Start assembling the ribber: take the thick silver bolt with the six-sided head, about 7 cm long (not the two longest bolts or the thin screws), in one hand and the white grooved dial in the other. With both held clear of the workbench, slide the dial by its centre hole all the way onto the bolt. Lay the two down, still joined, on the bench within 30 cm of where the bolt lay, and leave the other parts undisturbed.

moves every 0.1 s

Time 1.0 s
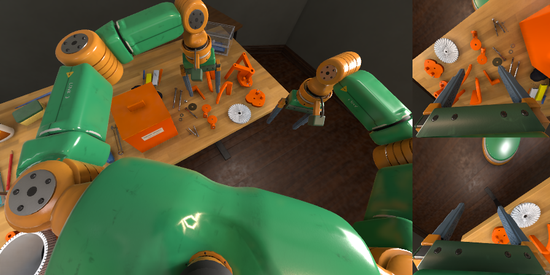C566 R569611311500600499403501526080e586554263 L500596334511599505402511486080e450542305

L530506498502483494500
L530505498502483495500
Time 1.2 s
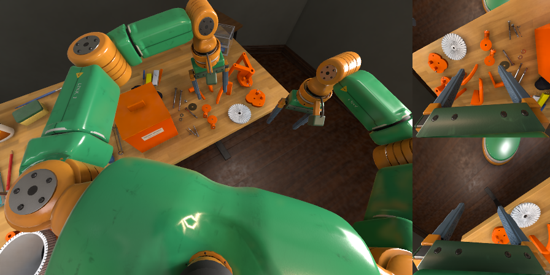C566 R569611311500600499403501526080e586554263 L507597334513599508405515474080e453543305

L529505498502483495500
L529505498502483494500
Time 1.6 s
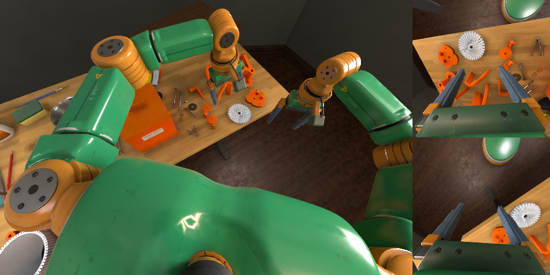C566 R569611311500600499403501526080e586554263 L520600334517597514416522451080e462544305

L528504499502484494500e521502497
L527504499501484494500
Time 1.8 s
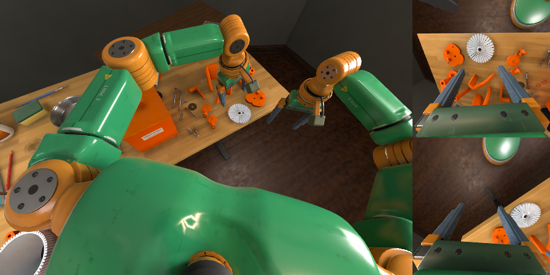C566 R569611311500600499403501526080e586554263 L526601334519597517423526441080e466544305

L526504499502485495500
L521503499502488496500
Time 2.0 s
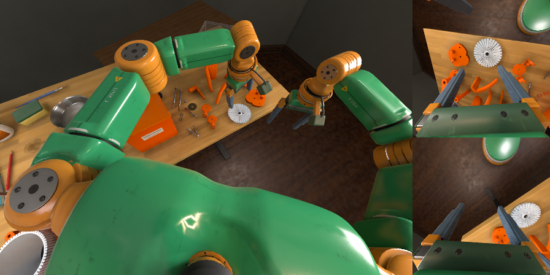C566 R569610311500600499403500526080e586554263 L531602334520596520431529434080e471545304

L513502499501492496500
L506501499501495497500
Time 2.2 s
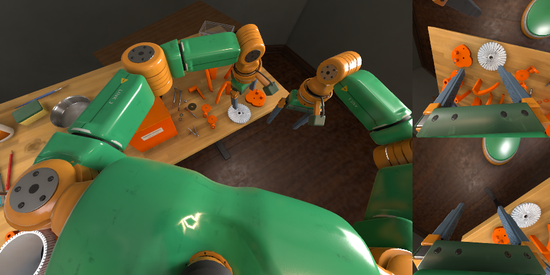C566 R569611311500600499403500526080e586554263 L534602334521595522435530430080e473545303

hold
hold
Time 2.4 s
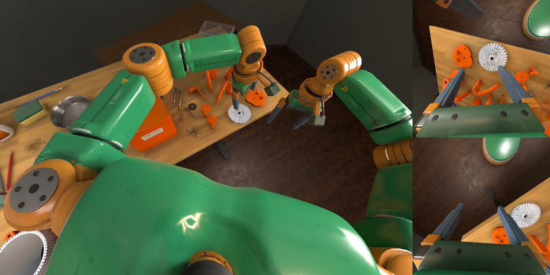C566 R569610311500600499403500526080e586554263 L534602334521595523436531429080e474546303

hold
hold
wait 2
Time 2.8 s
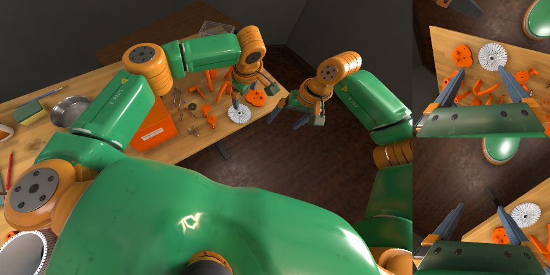C566 R569611311500600499403500526080e586554263 L534602334521595523436531430080e474546303

L497500498
hold
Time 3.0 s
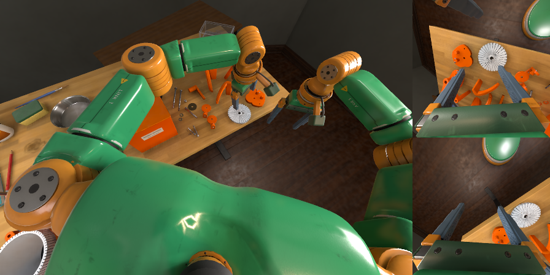C566 R569611311500600499403500526080e586554263 L534602334521595523436531430080e473546303

hold
hold
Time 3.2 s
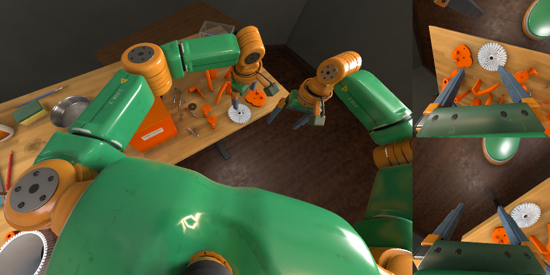C566 R569610311500600499403500526080e586554263 L534602334521595523436531430080e473546303

R497501498502501501500 L498502500500500500460
R494503498503502503500 L498507500500500500460
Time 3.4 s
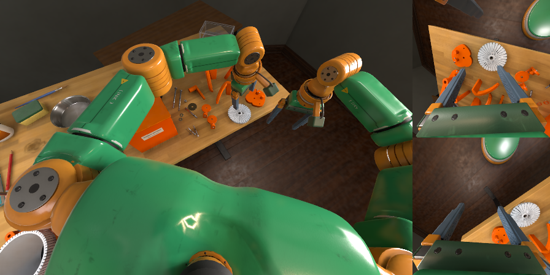C566 R568611310499600501404499527080e586554262 L534603334521595522436531430065e473546303

R490506497506504507500 L498513501500500500460
R486508497509506510460 L498518502500500500460
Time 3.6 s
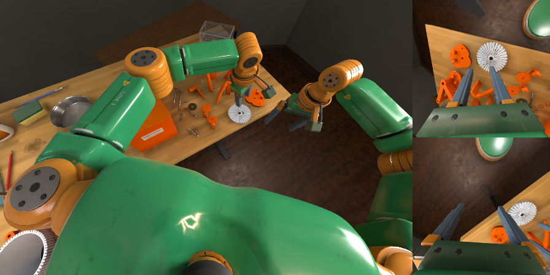C566 R566613310493600507405491530080e588555260 L534607335521595522436531430027e474547303

R485509497510507511500 L497522502500500500462
R485509497510507512500 L497522503
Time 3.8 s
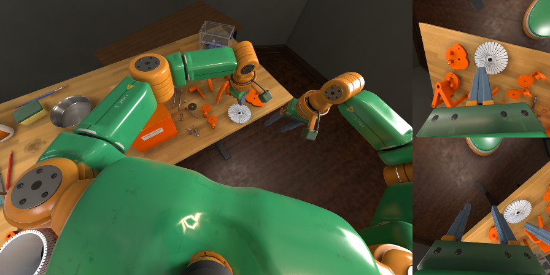C566 R563615310485598515408481534041e591557255 L533612336521595522436531430000e474550303

R485508497510507512500 L497520503500500500500
R485506497511507512500 L497518502
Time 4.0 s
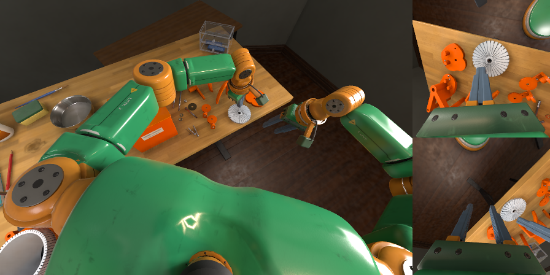C566 R560617309478595523412470537040e593559250 L533616337521595522436530429000e474553302

R486506497511507512500 L497514500
R487505497511507513500 L498509498
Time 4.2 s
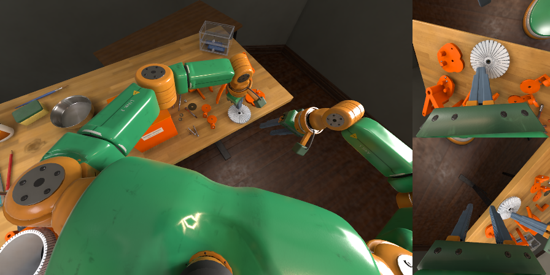C566 R557618309471590533417459538040e595561244 L533619337521595522436530430000e475554302

R487504497511507513500 L501506495
R488502497511507512500 L503503492
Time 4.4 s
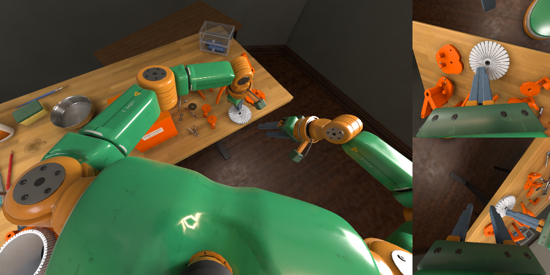C566 R554619308464584542424448539040e596561239 L534620336521595522436531430000e475555302

R490502497510507512500 L505502487
R491502498510507512500 L507502485
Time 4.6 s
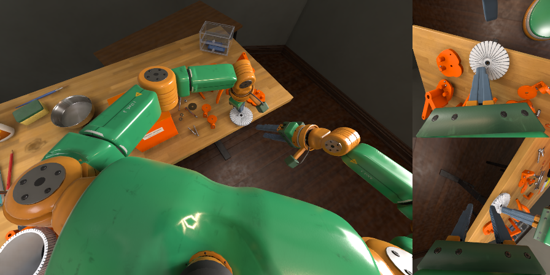C566 R553619308460577550431439538040e597562235 L535620333521595522436531430000e476555302

R491501498511507512500 L507500487
R491500497511507512500 L504497490e504494500
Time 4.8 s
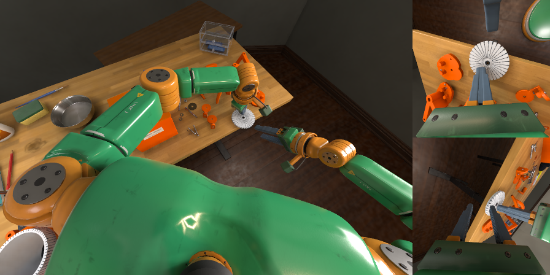C566 R551620308456568559439430536040e597562230 L537620331521595522436530429000e477555301

R492499496511508512500 L500489494e500491502
R493497495511508512500 L495481497499500500500
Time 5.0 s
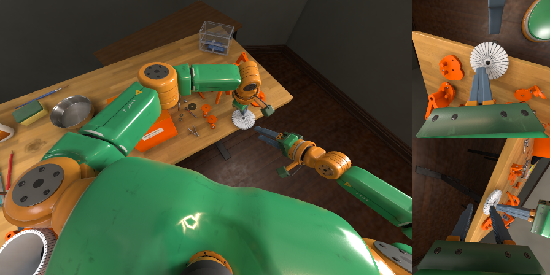C566 R549620307454559567448421534040e597562226 L537617330521595522436530430000e476553301

R493497494511507512500 L485481500499500501500
R494497494511507512500 L474486503498500503500
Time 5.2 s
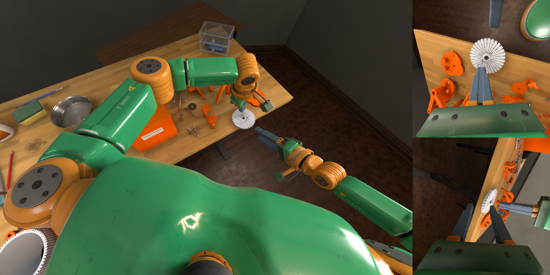C566 R549619306453549573457414529040e596564223 L533613330520596521436529429000e474551303

R495497493511507512500 L464493505496500504500
R497497492511507512500 L458498505496500505522
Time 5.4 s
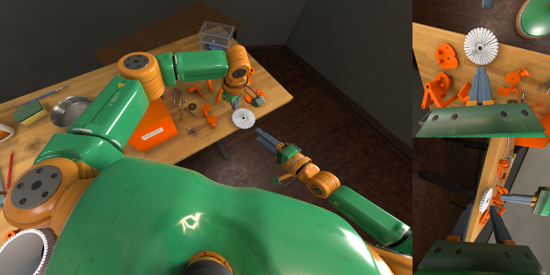C566 R548618304453538580467409524040e595567219 L525612331517597518435525428000e468550304

R498497492510508512500 L455500505496500506500
R500497491510508512500 L455500505495499506500
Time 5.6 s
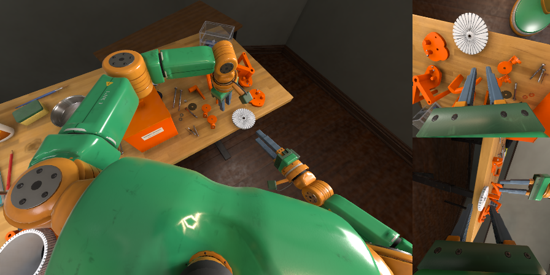C566 R548617303455527585477404519040e593569216 L516612333513598515434520428022e462550305

R501497490511507511500 L455499506495499506500e476495501
R501497490511507511500 L454499506496500506500e476494500
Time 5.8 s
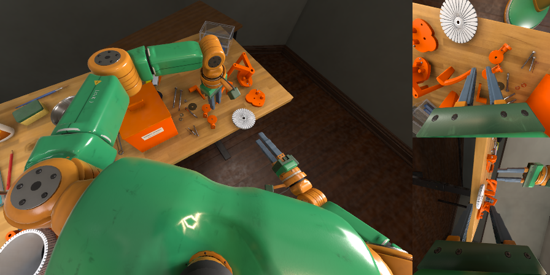C566 R549617301457516589486402511040e591572214 L506611334509599512434515427022e456549306

R501497492510507511500 L454499506496500506500e478496499
R500499495509506510500 L454500505495500506500e478497497
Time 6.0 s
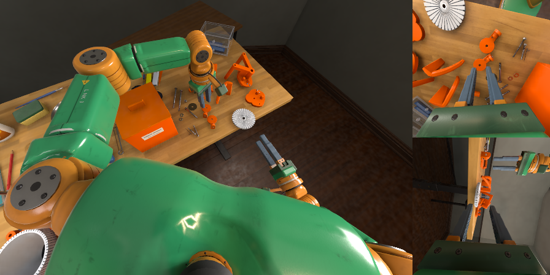C566 R549617299461506592495400504040e589575213 L497611335506599509433510427022e451548305

R497503502506504507500 L454500505495500506500
R494507510503502504500 L455500506496500506500
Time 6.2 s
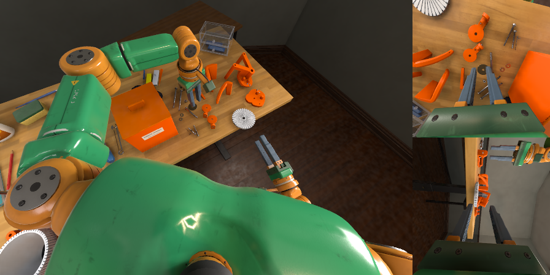C566 R548617300463501593500400500040e586579214 L487611336502600505433505426022e446548304

R492510515501501501500 L462503505497499505500
R492511517 L472506503498499504500
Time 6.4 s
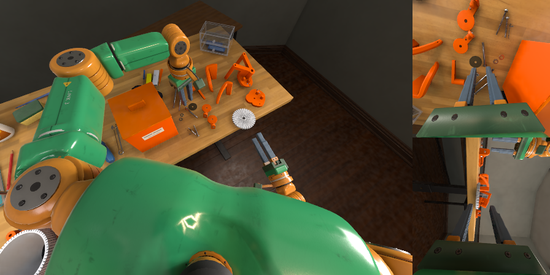C566 R547620304464500593500400499040e584582216 L480612337499600503433502426022e442548303

R494509513 L484506501499500503500
R496505507 L494505500
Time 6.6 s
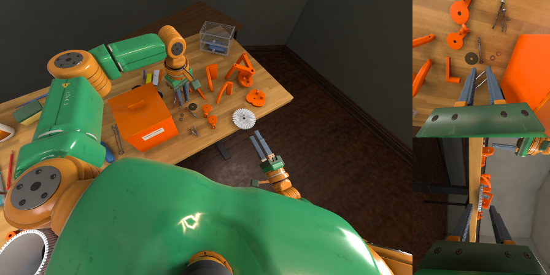C566 R546621307464500593500400500040e582585218 L477613338498600503433500426022e441548303

L499503499
R500501499 L500501498
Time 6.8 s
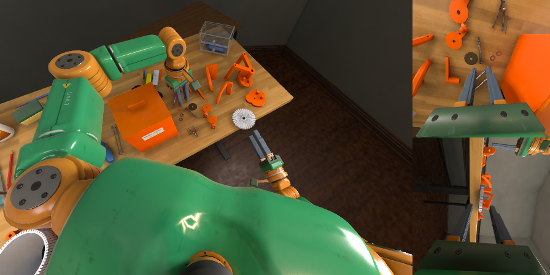C566 R545622307464500593500400500040e581585219 L477614338497600503433500426022e441549303

R500501499500500500500
L499500499
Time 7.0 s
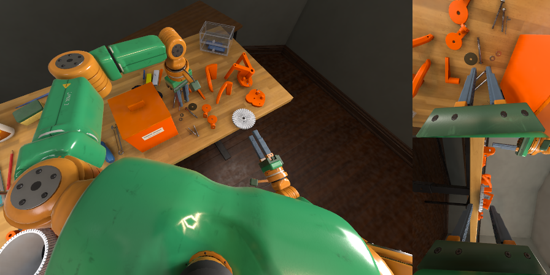C566 R545622307464500593500400500040e581585219 L477614338497600503433500426022e441549303

hold
hold
hold
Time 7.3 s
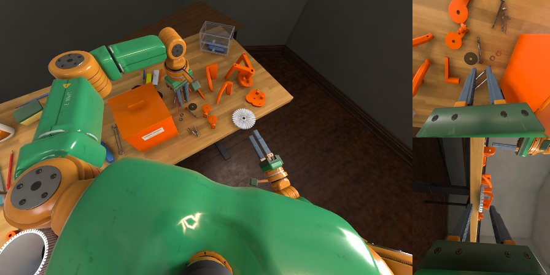C566 R545622307464500593500400500040e581586219 L477614338497600503433500426022e441549303

R500499498
L501500499
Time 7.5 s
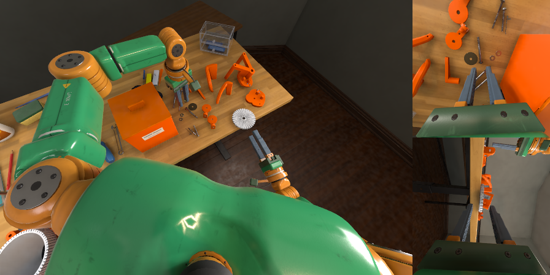C566 R545622307464500593500400500040e581585219 L477614338497600503433500426022e441549303

hold
hold
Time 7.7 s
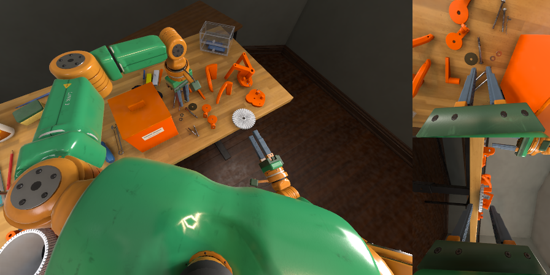C566 R545622307464500593500400500040e581585219 L477614338497600503433500426022e441549303

hold
R499500502 L500502499500500500496
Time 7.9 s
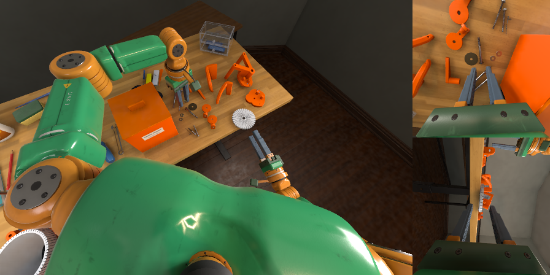C566 R545622307464500593500400500040e581585219 L477614338497600503433500426019e441549303

R497500506 L500505499
R496500512 L500510499
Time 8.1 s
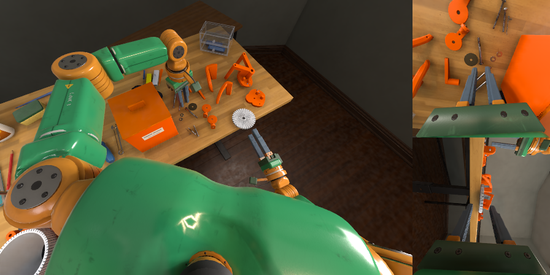C566 R545622309464500593500400500040e581586220 L477616338497600503433500426018e442549303

R495500516 L500514499
R494500517 L500515498499500500500
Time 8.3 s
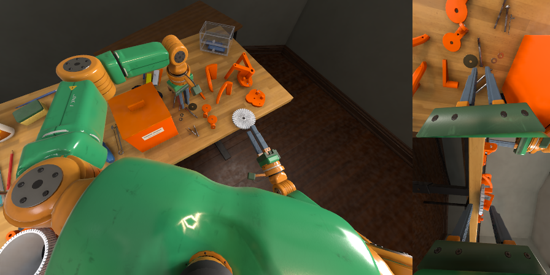C566 R543622313464500593500400500040e580587222 L477619338497600502433499426018e442551303

R494500515 L500513499
R496500511 L499509499
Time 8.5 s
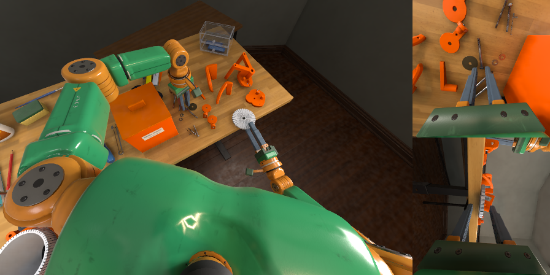C566 R542622316464500593500400500040e578588225 L477622338497600501433499426018e443552303

R497499506 L500505498
R498500502500501500500 L500502498
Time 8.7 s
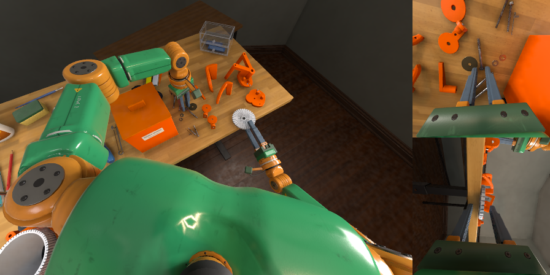C566 R542622318464500593500400500040e578589226 L477623337497600502433499426018e443553303

L500501499
hold
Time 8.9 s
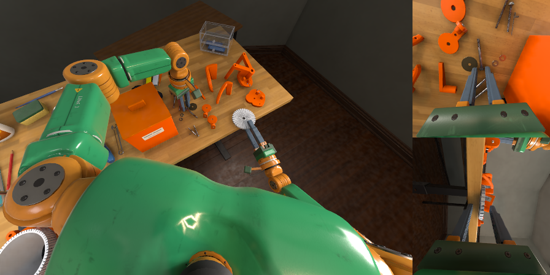C566 R542622318464500593500400500040e577589226 L477623338497600502433499426018e443553303

hold
hold
R500500500500500500460 L500501499500500500482
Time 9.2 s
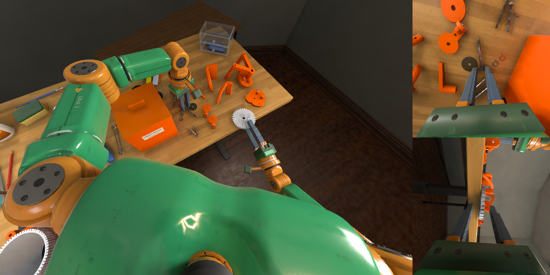C566 R542622318464500593500400500040e577589226 L477623338497600502433499426018e443553303

hold
R500499499
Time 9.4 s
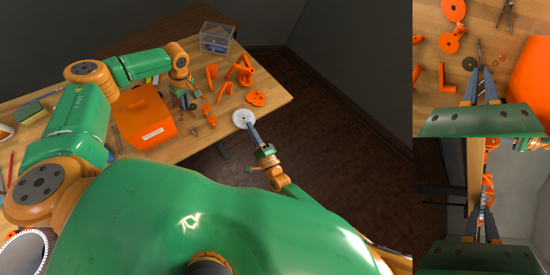C566 R542622318464500593500400500010e577589226 L478623338497600502433499426011e443553303

hold
hold
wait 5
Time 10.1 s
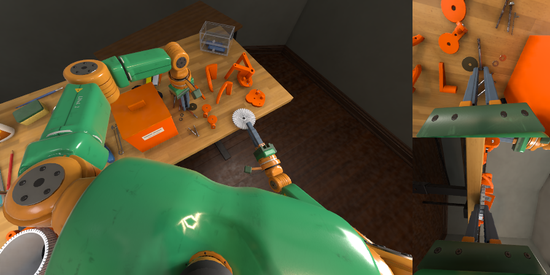C566 R542622318464500593500400500009e577589226 L478623338497600502433499426011e443553303

R500496499 L499495499
R501490498 L499487499
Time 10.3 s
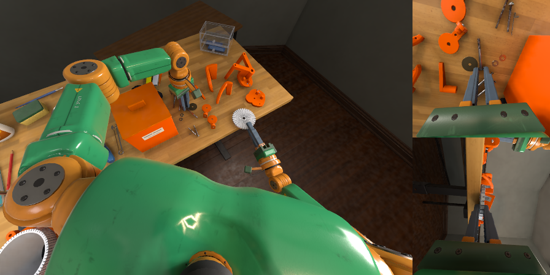C566 R542622318465500593500400500009e578589226 L477622338497600502433499426011e443553303

R501481496 L500476499
R501475495500499501500 L501466499501501499500
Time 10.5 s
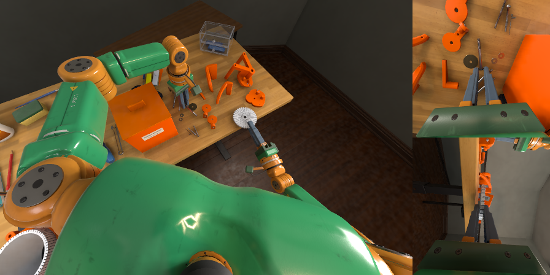C566 R542618317465501594500400500009e579588223 L477617338497600502433499426011e442551303

R499475495498499502500 L505460499502504497500e496480501
R496479497497498504500 L509459501503507496500
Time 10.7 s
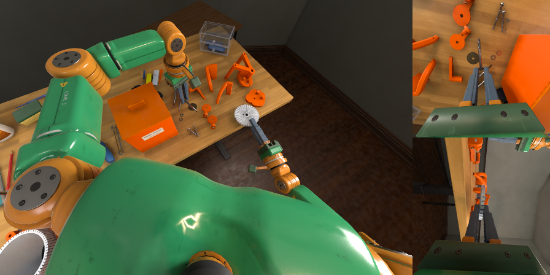C566 R542612316464502593501400503009e582585220 L479608338499600504431502428011e441546303

R492484498496497506500 L513459503505510494500
R490487500494496507500 L517458504507513491500
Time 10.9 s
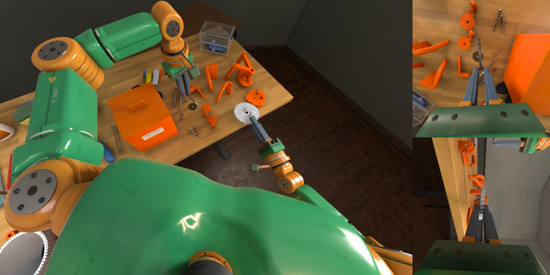C566 R541609316462504592505400506009e583584220 L481599339504600507426508433011e440542303

R489489500493496507500 L518459504507514490500
R489489499493496507500 L518462504507514490500
